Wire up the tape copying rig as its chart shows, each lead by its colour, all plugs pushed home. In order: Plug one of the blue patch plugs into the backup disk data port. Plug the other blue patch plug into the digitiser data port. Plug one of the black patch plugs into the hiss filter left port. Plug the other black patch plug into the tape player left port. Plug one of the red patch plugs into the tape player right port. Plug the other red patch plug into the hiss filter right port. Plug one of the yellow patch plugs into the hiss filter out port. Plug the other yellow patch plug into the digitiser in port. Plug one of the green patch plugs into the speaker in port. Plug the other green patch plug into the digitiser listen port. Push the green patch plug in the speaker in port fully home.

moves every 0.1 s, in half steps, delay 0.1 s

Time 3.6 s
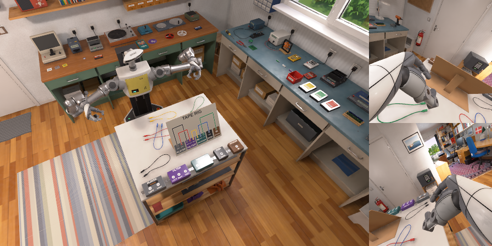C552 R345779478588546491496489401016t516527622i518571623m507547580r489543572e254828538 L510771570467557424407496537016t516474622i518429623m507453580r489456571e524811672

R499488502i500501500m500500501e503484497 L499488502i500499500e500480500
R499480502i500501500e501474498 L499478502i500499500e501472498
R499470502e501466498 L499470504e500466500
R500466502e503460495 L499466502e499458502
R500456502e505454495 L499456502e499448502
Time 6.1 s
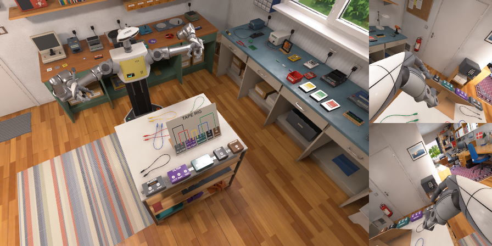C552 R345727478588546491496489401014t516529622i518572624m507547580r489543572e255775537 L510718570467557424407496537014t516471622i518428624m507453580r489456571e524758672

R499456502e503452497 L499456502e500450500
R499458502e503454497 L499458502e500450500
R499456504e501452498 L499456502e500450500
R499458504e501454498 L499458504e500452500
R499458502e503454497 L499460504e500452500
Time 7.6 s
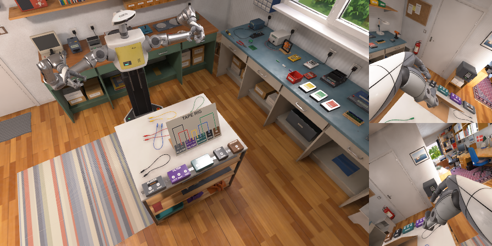C552 R345698478588546491496489401014t516529622i518572624m507547580r489543572e254747538 L510690570467557424407496537014t516471622i518428624m507453580r489456571e524730672

L499502502
hold
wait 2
R501500506501500498500
R506500509504498493500
R516502515511496485500e500502500
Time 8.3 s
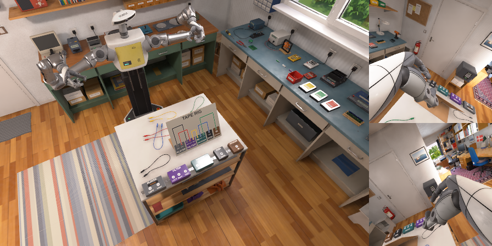C552 R346698479589545491496489401014t516529622i518572624m507547580r489543572e255747538 L510690570467557424407496537014t516471622i518428624m507453580r489456571e524730672

R525502518517494477500e500504500
R531502525526492471500e500508500
R537502532534490463500e504508499
R540502537543488456500e500514502
R541502539553486450500e499518504
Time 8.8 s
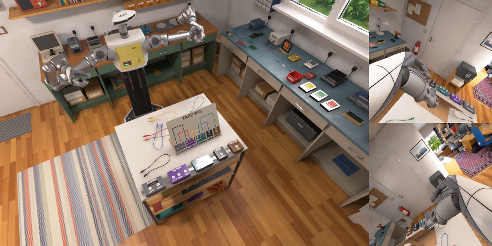C552 R353698484597525503501508400014t516529622i518572624m507547580r489543572e254749538 L510690570467557424407496537014t516471622i518428624m507453580r489456571e524730672

R541502539564484445500e499520504
R536498538574484440500e501522504
R532500535585482437500e500528506
R524502529597482434500e500530508
R517508518610480435500e500530508
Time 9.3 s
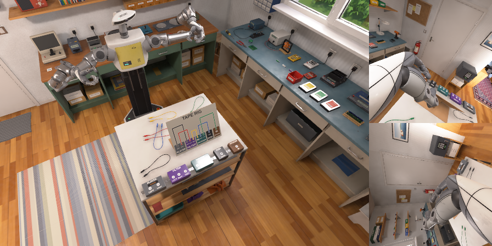C552 R363695494594470514529556423014t516529622i518572624m507547580r489543571e253754541 L510690570467557424407496537014t516471622i518428624m507453580r489456571e524730672

R510516506618480435500e499532511
R505526495626480435500e497534513
R500540484634480435500e498534515
R498556476639478436500e500534515
R497572472643480437500e498534517
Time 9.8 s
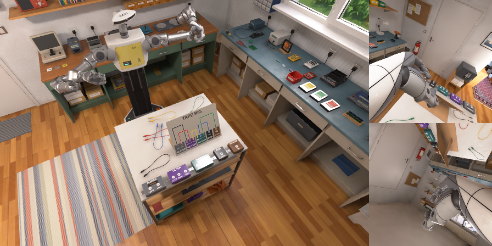C552 R365698492563431465576565508014t516529622i518572624m507547580r489543571e252762545 L510690570467557424407496537014t516471622i518428624m507453580r489456571e524730672

R499588469646482439500
R499604471646484439500
R500618475644488441500
R500626485641494444500
R503630495637498445500e491524523
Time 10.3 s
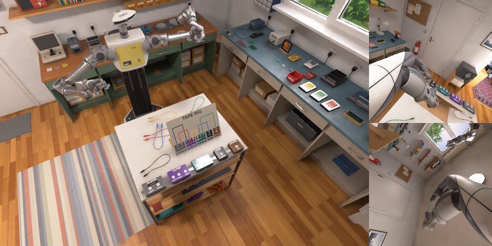C552 R364724482547490413582468548014t516529622i518572624m507547580r489543571e250771551 L510690570467557424407496537014t516471622i518428624m507453580r489456571e524730672

R503630505631502449500e493520520
R501626514622506453500e493516520
R501624520613510457500e493514520
R500614527602514464500e494512518
R500604531593516468500e495508514
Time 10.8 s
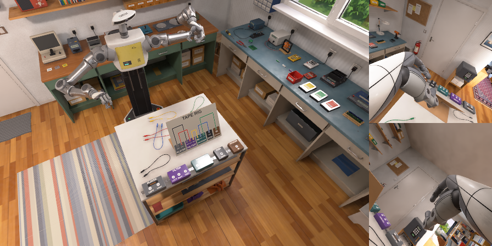C552 R366763485560561447549421464014t516529622i518572624m507547580r489543571e248778558 L510690570467557424407496537014t516471622i518428624m507453580r489456571e524730672

R498592532582516475500e495504512
R498580532569516481500e496502509
R497566530556514486500e496500507
R498552525545512489500e497500503
R498538517531510492500e498498500
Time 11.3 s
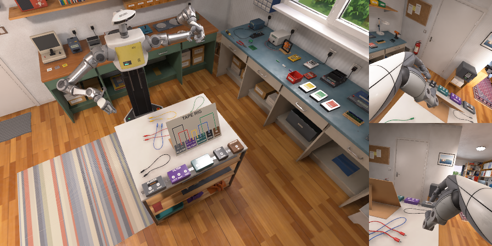C552 R366785494569571483527453416014t516529622i518572624m507547580r489543571e247781562 L510690570467557424407496537014t516471622i518428624m507453580r489456571e524730672

R497522511517506496500e500496498
R498510507e499494496
Re500494494
hold
hold
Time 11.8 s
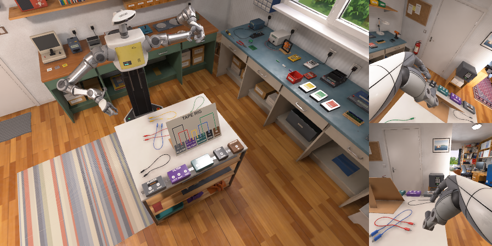C552 R366789496570570488522463410014t516529622i518572624m507547580r489543571e247781563 L510690570467557424407496537014t516471622i518428624m507453580r489456571e524730672

L493524496504510499500
L484550487509520496500
L478580479515532492500
L473602474518542491500
L468614471520546489500
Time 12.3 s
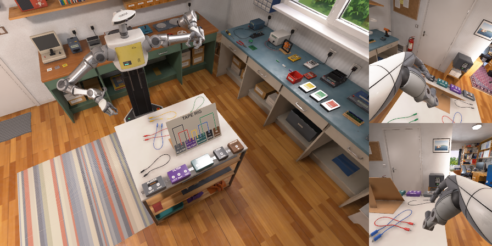C552 R366789496570570488523463410014t516529622i518572624m507547580r489543571e247781563 L506705566455565438417496556014t516471622i518428624m507453580r489456571e525739669

L467618469517546487500
L464618470511542487500
L464618470507536486500
L464618472500530485500e488576486
L462620472495526487500e483586488
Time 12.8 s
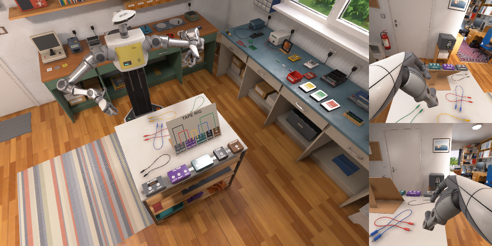C552 R366788496570570488523462410014t516529622i518572624m507547580r489543571e247781563 L497736559447576463441499581014t516471622i518428624m507453580r489456571e523757665

L463620474488518486500e474596496
L463620476484512487500e466604502
L461620477480506486500e453614510
L462622479476500487500e435626514
L460622479472496488500e413638516
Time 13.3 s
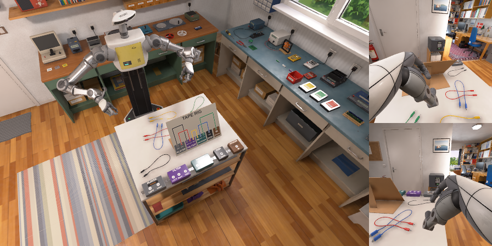C552 R366788496570570488523462410014t516529622i518572624m507547580r489543571e247781563 L488767551452577457450517585014t516471622i518428624m507453580r489456571e512785668

L462618479470494487500
L467598484474492488500
L476572487482494492500
L486540495491496496500
hold
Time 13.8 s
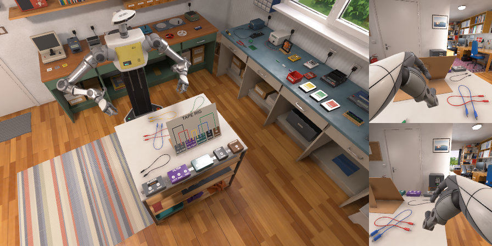C552 R366788496570570488523462410014t516529622i518572624m507547580r489543571e247781563 L481788547461571441449536578014t516471622i518428624m507453580r489456571e493809671

L500504502
L500502502500500500500
R502498501502498501500t500502500i500498500
R519486501504490501500 L500500502
R539474500509478502500t501506499i501494498m500500499r500500499
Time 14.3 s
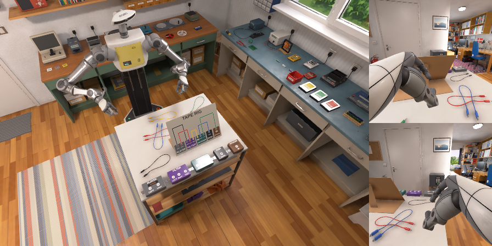C552 R367787496570571491525464410012t516530622i518571624m507547580r489543571e247778560 L481788547461571441449537578014t516471622i518428624m507453580r489456571e490811672

R567462498516466504500t500501500i500499500m500501500r501500500
R585456495518456508500t500502499i500498499r501500500
R596462495519452512500t501510498i502490497m500500498r500500498
R593474493520450514500t500501501i500499501m500500501r499500500e582372391
R596488495518452514500t500502500i500498500m500499500e601402401
